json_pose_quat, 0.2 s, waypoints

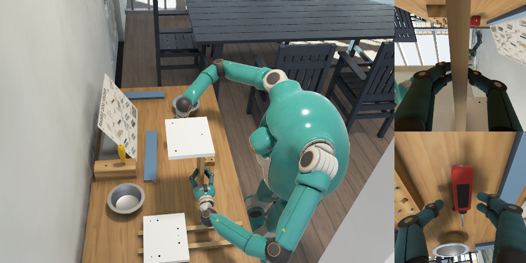R 468 -305 73, 7 -19 -98, 100 -4 8, 62, tips 0 -40 145, 12 39 147, -12 40 147. L 400 10 143, 2 -100 1, 100 2 5, 11, tips 0 14 145, 12 -15 146, -12 -14 146. Base. Camera 568 958 1283, -11 -72 -68, -99 12 4
{"right": {"position": [0.468, -0.305, 0.073], "rotation": [0.093, 0.720, 0.686, -0.038], "gripper": 0.062, "thumb": [0.000, -0.040, 0.145], "index": [0.012, 0.039, 0.147], "middle": [-0.012, 0.040, 0.147]}, "left": {"position": [0.400, 0.010, 0.143], "rotation": [0.522, 0.505, 0.488, -0.484], "gripper": 0.011, "thumb": [0.000, 0.014, 0.145], "index": [0.012, -0.015, 0.146], "middle": [-0.012, -0.014, 0.146]}, "base": [0.000, 0.000, 0.000]}

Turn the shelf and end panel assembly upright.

{"right": {"position": [0.442, -0.308, 0.083], "rotation": [0.058, 0.754, 0.652, -0.049], "gripper": 0.052, "thumb": [0.000, -0.035, 0.145], "index": [0.012, 0.034, 0.147], "middle": [-0.012, 0.035, 0.147]}, "left": {"position": [0.401, 0.010, 0.144], "rotation": [0.524, 0.507, 0.487, -0.482], "gripper": 0.000, "thumb": [0.000, -0.021, 0.121], "index": [0.012, 0.017, 0.129], "middle": [-0.012, 0.012, 0.134]}}
